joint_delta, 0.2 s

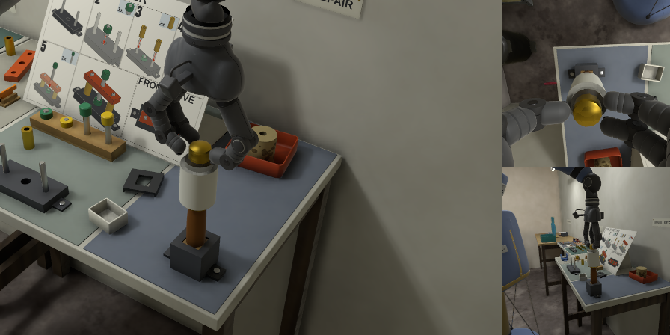R joints 142 22 -126 107 -65 42 48, 705 -93 224, 0 0 -100, -50 86 0, 33, tips 0 -29 159, 15 27 160, -15 27 160. Torso joints 463. Base. Camera 416 -749 756, 39 69 -61, 90 -43 9

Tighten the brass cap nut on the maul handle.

R518487469502537511251499t500500500i500500500m500500500 T501 B500500500
